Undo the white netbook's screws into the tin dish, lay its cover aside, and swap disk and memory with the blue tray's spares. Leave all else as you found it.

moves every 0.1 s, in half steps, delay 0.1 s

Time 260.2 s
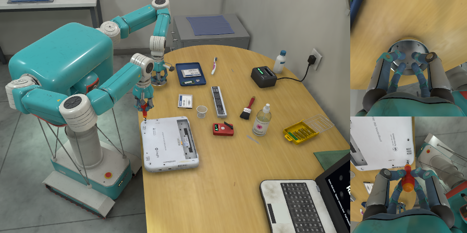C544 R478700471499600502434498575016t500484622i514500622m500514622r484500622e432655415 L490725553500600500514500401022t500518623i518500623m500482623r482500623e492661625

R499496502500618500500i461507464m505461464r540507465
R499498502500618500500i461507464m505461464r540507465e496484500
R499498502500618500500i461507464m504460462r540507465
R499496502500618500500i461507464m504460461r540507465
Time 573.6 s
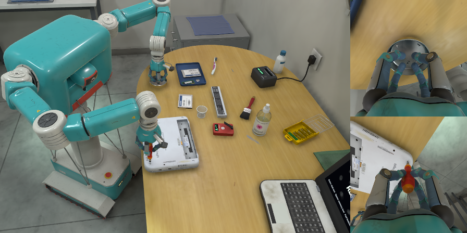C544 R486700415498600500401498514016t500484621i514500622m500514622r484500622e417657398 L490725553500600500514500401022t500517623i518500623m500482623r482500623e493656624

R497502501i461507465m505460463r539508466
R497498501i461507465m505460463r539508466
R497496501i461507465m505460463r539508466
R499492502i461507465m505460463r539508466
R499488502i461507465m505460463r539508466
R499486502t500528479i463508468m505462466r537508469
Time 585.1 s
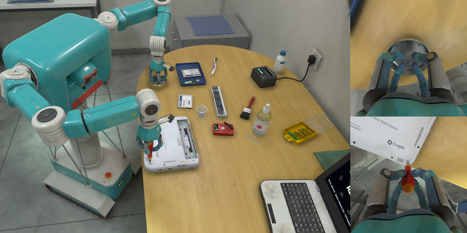C544 R486699415499600498466498406016t500484622i514500622m500514622r484500622e417654399 L490725553500600500514500401022t500517623i518500623m500482623r482500623e493656624

R498498499500546500500i461507464m505460462r539508465
R498496499500512500500t500528479i463507468m506462466r537508469
Rt500524484i469509477m507468475r531510478
Rt500523485i470509478m507468475r530510479
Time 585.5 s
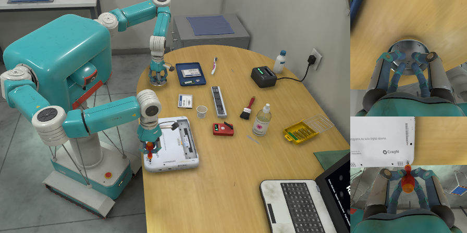C544 R486700415498600498438498421017t500484622i514500622m500514622r484500622e417653399 L490725553500600500514500401022t500517623i518500623m500482623r482500623e493656624

Ri470509478m506465471r530510479
R497500501i470509478m506465471r530510479
R497502501i470509478m506465471r530510479
R499506502i470509478m506465471r530510479
R499504502500474500500i470509478m506465471r530510479
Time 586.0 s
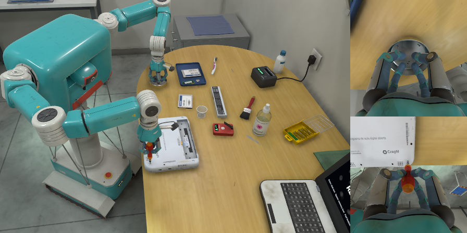C544 R486700415499600498438498421017t500484622i514500622m500514622r484500622e417654399 L490725553500600500514500401022t500517623i518500623m500482623r482500623e493656624

R499504502500428500500t500526482i466508473m506462466r534509474
R499504502500394500500t500528479i463507468m505460461r537508470
R497504503500384500500t500531476i461506464m504458458r540507465e497502497
R497504503500380500500i461506464m505460461r539507465
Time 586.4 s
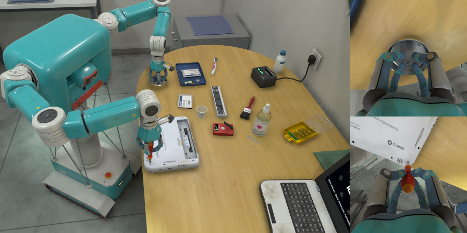C544 R487700415500600498489498401016t500484622i514500622m500514622r484500622e417654399 L490725553500600500514500401022t500517623i518500623m500482623r482500623e493656624

R497504503500380500500i461506464m505461465r539507465
R497504501500380500500i461506464m505462465r539507465
R497504501500380500500i461507464m505461464r539507466
R497504503500380500500i461507464m505460462r539507465e495502496
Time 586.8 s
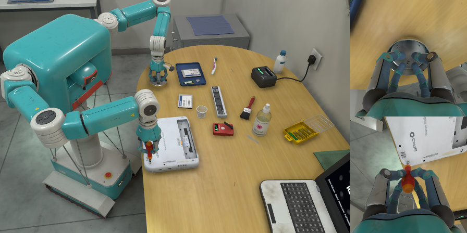C544 R486700416502600498569498427016t500484622i514500622m500514622r484500622e416655398 L490725553500600500514500401022t500517623i518500623m500482623r482500623e493656624

R495504502500380500500i461507464m505460463r539507466
R496502500500380500500i461507464m505461464r539507466
R496502499500380500500i461507464m505461464r539507466
R496504499501380498500i461507464m505460463r539507465
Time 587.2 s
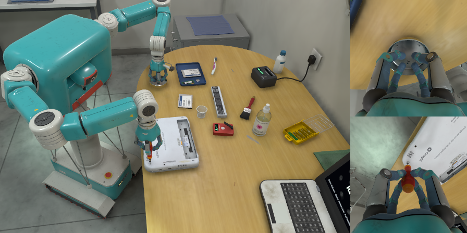C544 R486700416502600500600498506016t500484622i514500622m500514622r484500622e415656397 L490725553500600500514500401022t500517623i518500623m500482623r482500623e493656624

R496504500501380498500i461507464m505460463r539507465e497502497
R496502499500380500500i461507464m505460463r539508465
R498502499500380500500t500530476i461507464m505461464r539508466
R498502499500380500500i461507464m505461464r539508466
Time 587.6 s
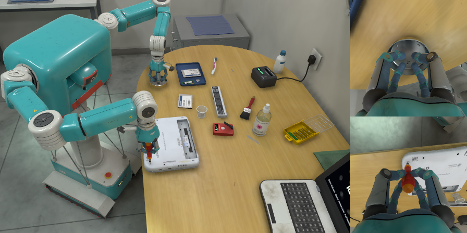C544 R485700416502600502559497580016t500484622i514500622m500514622r484500622e415656397 L490725553500600500514500401022t500517623i518500623m500482623r482500623e493656624

R498502499498380499500i461507464m505460463r539508465
R498502499500382500500i461507464m505460463r539508466e504500501
R499502497500380500500i461507464m505461464r539508466 Le501496498
R499502497500380500500i461507464m505461464r539508466
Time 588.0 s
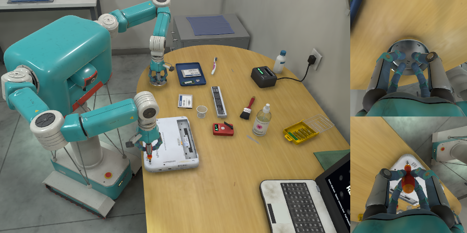C544 R485701415500600502476498597016t500485621i514500622m500514622r484500622e416657397 L489725553500600500514500401022t500517623i518500623m500482623r482500623e493657624

R500504500501380498500i461507464m505461464r539508466
R500504500501380498500i461507464m505460463r539508466
R502502501500384500500i461507464m505461464r539508466
R500502500500408500500i461507464m505461464r539508466
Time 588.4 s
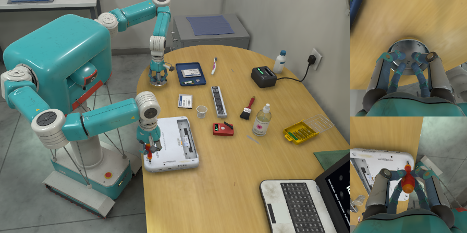C544 R486700415498600501410498544016t500485621i514500622m500514622r484500622e416656398 L490725553500600500514500401022t500517623i518500623m500482623r482500623e493656624

R498502499500454500500t500530477i461507464m505461464r539508466
Ri461507464m505461464r539508466
Ri461507464m505461464r539508466
Ri461507464m505461464r539508466
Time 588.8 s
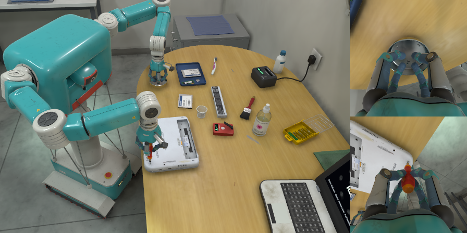C544 R486700415498600501401498514016t500485621i514500622m500514622r484500622e417657398 L490725553500600500514500401022t500517623i518500623m500482623r482500623e493656624

Ri461507464m505461464r539508466
R497498501i461507464m505461464r539508466
R497494501i461507464m505461464r539508466
R500492500500500500500i461507464m505460463r539508465
R500488500t500528479i463508468m506462467r537509469
R499486502t500523485i469509477m507468476r531510478
R497484501i470509478m507468476r530510479
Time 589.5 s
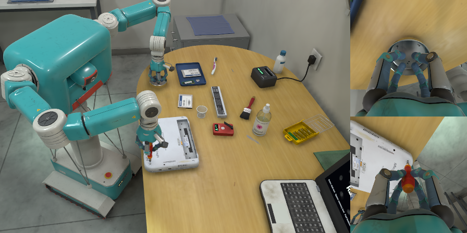C544 R486699415498600501401498514016t500484621i514500622m500514622r484500622e417656399 L490725553500600500514500401022t500517623i518500623m500482623r482500623e493656624

R497484501i470509477m506465471r530510479
R497486501i470509478m506465471r530510479
Ri470509478m506465471r530510479
R498494499i470509478m506465471r530510479
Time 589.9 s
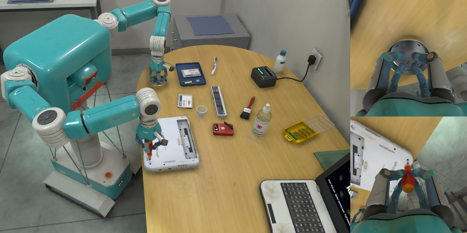C544 R486697415498600501401498514017t500484622i514500622m500514622r484500622e417655399 L490725553500600500514500401022t500517623i518500623m500482623r482500623e493656624

Ri470509478m506465471r530510479
Ri470509478m506465471r530510479
Ri470509478m506465471r530510479
R499494502i470509478m506465471r530510479
R499486502i470509478m506465471r530510479
R498476512501504498500i470509478m506465471r530510479
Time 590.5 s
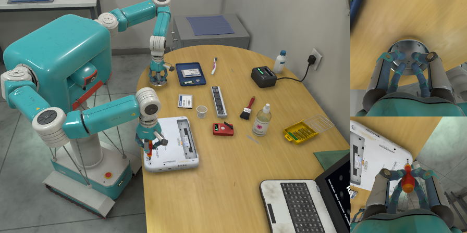C544 R486697415498600501401498514017t500484622i514500622m500514622r484500622e417655399 L490725553500600500514500401022t500517623i518500623m500482623r482500623e493656624

R494470532504510495500i470509478m506465471r530510479
R492472557509518493500i470509478m506465471r530510479
R488484583516526491500i470509478m506465471r530510479
R484494599519532490500i470509478m506465471r530510479
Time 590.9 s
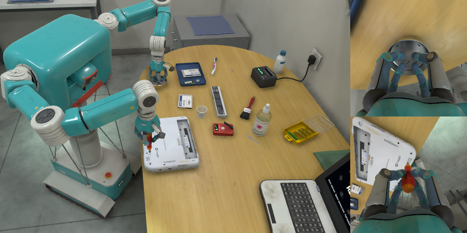C544 R485692422501600504402500521017t500484622i514500622m500514622r484500622e417653399 L490725553500600500514500401022t500517623i518500623m500482623r482500623e493656624

R485498603521534491500i470509478m506465471r530510479
R485498603521534491500i470509478m506465471r530510479
R487496604522534493500i470509478m506465471r530510479e504506501
R487496604524534494500i470509478m506465471r530510479e507504505
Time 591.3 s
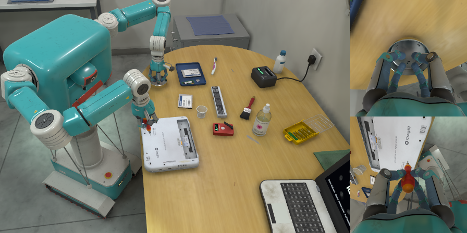C544 R482691443511598517410502544017t500484622i514500622m500514622r484500622e416657398 L490725553500600500514500401022t500517623i518500623m500482623r482500623e493656624

R485496601524532494500t500524484i468508476m506463469r532509477
R485494603524532494500t500523485i470509478m506465471r530510479
R486500606525532496500i470509478m506465471r530510479
R487498604527530497500i470509478m506465471r530510479
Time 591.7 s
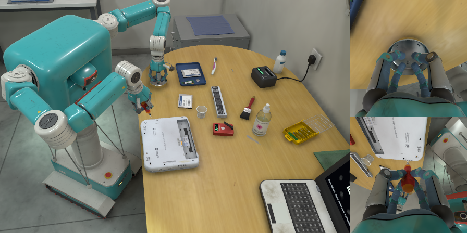C544 R479691466521593530424496564017t500484622i514500622m500514622r484500622e419658400 L490725553500600500514500401022t500517623i518500623m500482623r482500623e493656624

R485498603528530500500i470509478m506465471r530510479
R487498602530530500500i470509478m506465471r530510479
R487500602530530500500i470509478m506465471r530510479
R487504602529528502500i470509478m506465471r530510479
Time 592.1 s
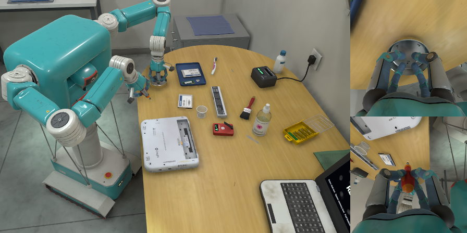C544 R476691489529586543440482578017t500484622i514500622m500514622r484500622e424662406 L490725553500600500514500401022t500517623i518500623m500482623r482500623e493656624

R487510604531528503500i470509478m506465471r530510479
R485518601531528503500i470509478m506465471r530510479
R487528598531528503500i470509478m506465471r530510479
R492534591529524502500i470509478m506465471r530510479
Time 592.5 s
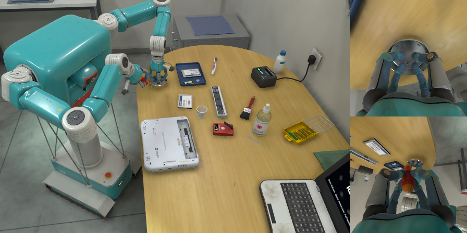C544 R473694511537576553457463582017t500484622i514500622m500514622r484500622e431669415 L490725553500600500514500401022t500517623i518500623m500482623r482500623e493656624

R496538584526520504500i470509478m506465471r530510479
R504536568520514503500i470509478m506465471r530510479
R514536552i470509478m506465471r530510479
R520534537504502501500i470509478m506465471r530510479
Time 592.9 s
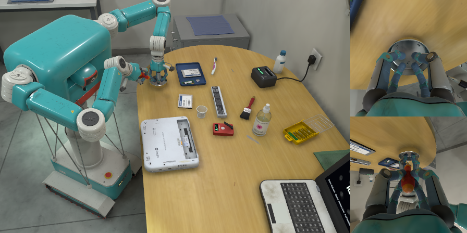C544 R472702529544566561470447579017t500484622i514500622m500514622r484500622e435682427 L490725553500600500514500401022t500517623i518500623m500482623r482500623e493656624

R521530529i470509478m506465471r530510479
R519526524i470509478m506465471r530510479
R514520520i470509478m506465471r530510479
R511516517i470509478m506465471r530510479
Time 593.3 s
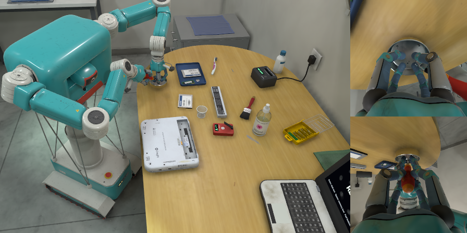C544 R477709536544566562471446579017t500484622i514500622m500514622r484500622e437686434 L490725553500600500514500401022t500517623i518500623m500482623r482500623e493656624

R511514515i470509478m506465471r530510479
R508510512i470509478m506465471r530510479
R504504506i470509478m506465471r530510479
Ri470509478m506465471r530510479
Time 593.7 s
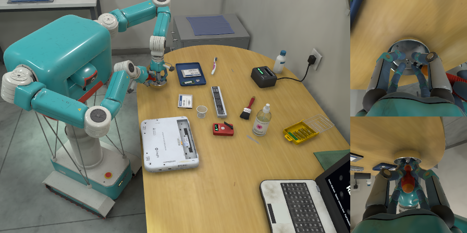C544 R479713540544566561471446579017t500484622i514500622m500514622r484500622e437688437 L490725553500600500514500401022t500517623i518500623m500482623r482500623e493656624

Ri470509478m506465471r530510479
Ri470509478m506465471r530510479
Ri470509478m506465471r530510479 Lt500496500i495500500m500506500r505500500
Ri470509478m506465471r530510479
Ri470508478m506465471r530510479 Lt500496500i495500500m500506500r506500500
Ri470508478m506465471r530510479 Lt500496500i495500500m500506499r506500499
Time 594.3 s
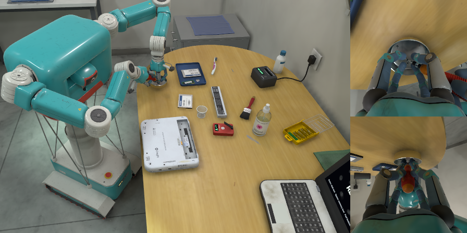C544 R479713540544566561471446579017t500484622i514500622m500514622r484500622e437688438 L490725553500600500514500401016t500515623i515500623m500485624r485500624e493656624

Ri470508478m506465471r530510479 Lt500496500i495500500m500506499r506500499
Ri470508478m506465471r530510479 Lt500499500i495500500m500506500r506500500
Ri470508478m506465471r530510479 Lt500501500i494500500m500505500r501500500
Ri470508478m506465471r530510479 Li494500500m500505500r499500500
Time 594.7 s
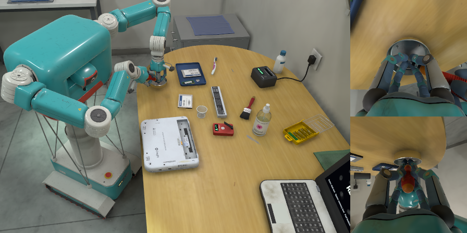C544 R479713540544565562471446579017t500484622i514500622m500514622r484500622e437688438 L490725553500600500514500401007t500512623i510500623m500491623r491500624e493656624

Ri470508478m506465471r530510479 Lt500498499i498500499m500503498r504500498
Ri470508478m506465471r530510479
Ri470508478m506465471r530510479
Ri470508478m506465471r530510479
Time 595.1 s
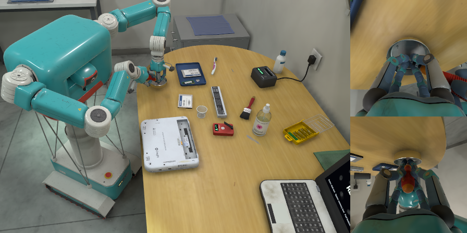C544 R479713540544566561471446579017t500484622i514500622m500514622r484500622e437688438 L490725553500600500514500401006t500513623i508500624m500493623r491500624e493656624

Ri470508478m506465471r530510479
Ri470508478m506465471r530510479
Ri470508478m506465471r530510479
Ri470508478m506465471r530510479
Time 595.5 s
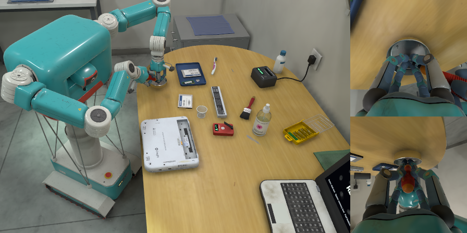C544 R479713540544566561471446579017t500484622i514500622m500514622r484500622e437688438 L490725553500600500514500401006t500512623i508500624m500493623r491500624e493656624

Ri470508478m506465471r530510479
Ri470508478m506465471r530510479
Ri470508478m506465471r530510479
R498496499i470508478m506465471r530510479 Li498501499
R496494499i470508478m506465471r530510479 Li498501499
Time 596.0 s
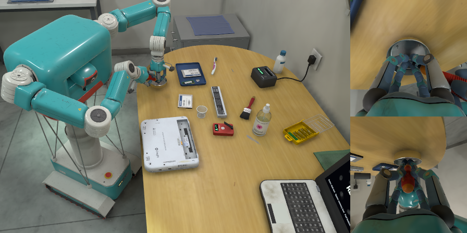C544 R479713540544566561471446579017t500484622i514500622m500514622r484500622e437688438 L490725553500600500514500401006t500512623i508500624m500493623r491500624e493656624

R495492496i470508478m506465471r530510479 Li498501499
R493492495i470508478m506465471r530510479 Li499501499
R494490493i470508478m506465471r530510479 Li499500499
R494490493i470508477m506465471r530510479
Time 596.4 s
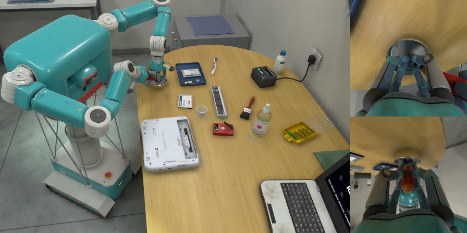C544 R478713539544566561471446579017t500484622i514500622m500514622r484500622e437687437 L490725553500600500514500401005t500512623i507500623m500494623r492500623e493656624

R494488493i470508477m506465471r530510479 Li501500500m500499500r500500499
R492488493i470508478m506465471r530510479 Lt500503500i505500500m500495500r496500500
R490486492i470508478m506465471r530510479 Lt500506500i509500500m500490500r491500500
R490486492i470508478m506465472r530510479 Li509500500m500490500r491500500
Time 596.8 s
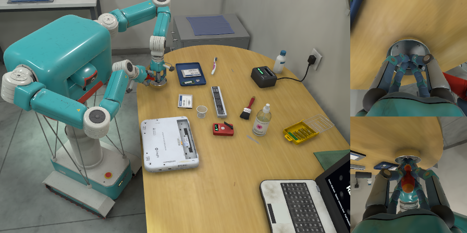C544 R477711537544566561471446579017t500484622i514500622m500514622r484500622e437687435 L490725553500600500514500401006t500512623i509500623m500492623r491500623e493656624

R494490493i470508478m506465472r530510479 Lt500504501m500492501
R497494497i470508478m506465471r530510479
Ri470508478m506465471r530510479
Ri470508478m506465472r530510480
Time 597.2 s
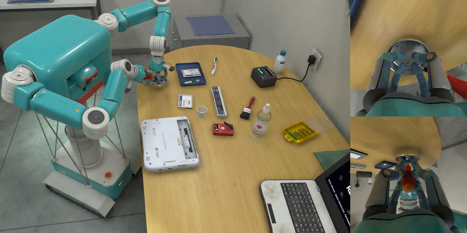C544 R476709536544566561471446579017t500484622i514500622m500514622r484500622e437686433 L490725553500600500514500401021t500517623i517500623m500483623r483500623e493656624

R497498501i470508478m506465472r530510479e506508500 Le500508500
R492488493i470508478m506465472r530510479
R482474478i470508478m506465472r530510479
R474460471i470508478m506465472r530510479 L498480499
